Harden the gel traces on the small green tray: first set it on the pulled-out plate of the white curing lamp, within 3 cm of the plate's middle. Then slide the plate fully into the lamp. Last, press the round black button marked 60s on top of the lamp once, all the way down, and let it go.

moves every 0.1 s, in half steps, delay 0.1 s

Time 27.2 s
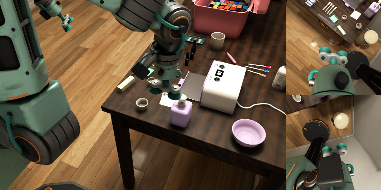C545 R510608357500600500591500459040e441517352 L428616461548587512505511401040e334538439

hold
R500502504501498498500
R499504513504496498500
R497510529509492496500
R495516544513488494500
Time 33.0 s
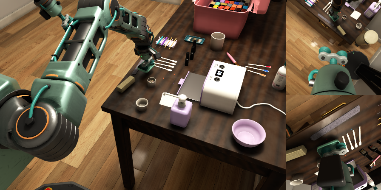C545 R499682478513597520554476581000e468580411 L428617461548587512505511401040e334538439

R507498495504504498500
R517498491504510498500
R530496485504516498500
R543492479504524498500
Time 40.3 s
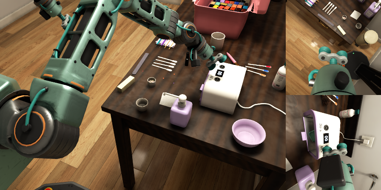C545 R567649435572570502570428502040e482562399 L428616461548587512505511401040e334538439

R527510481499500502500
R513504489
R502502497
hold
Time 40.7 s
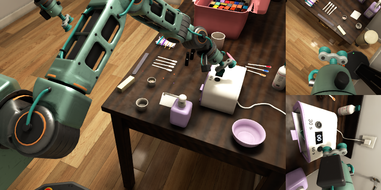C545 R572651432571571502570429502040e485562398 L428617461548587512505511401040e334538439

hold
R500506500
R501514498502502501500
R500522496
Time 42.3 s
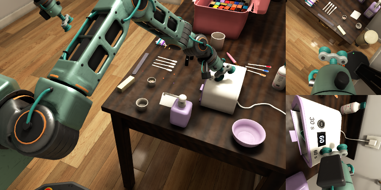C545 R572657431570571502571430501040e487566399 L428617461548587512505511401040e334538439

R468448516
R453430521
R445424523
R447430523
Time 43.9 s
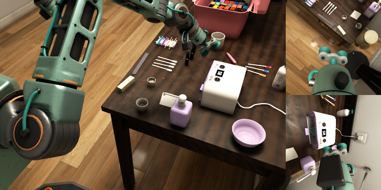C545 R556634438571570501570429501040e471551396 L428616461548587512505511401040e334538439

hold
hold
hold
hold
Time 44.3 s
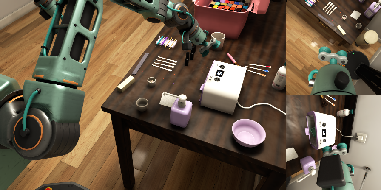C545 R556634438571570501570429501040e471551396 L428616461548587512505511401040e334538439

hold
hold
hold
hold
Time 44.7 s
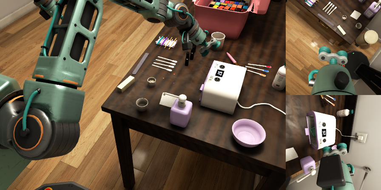C545 R556634438571570501570429501040e471551396 L428616461548587512505511401040e334538439

done
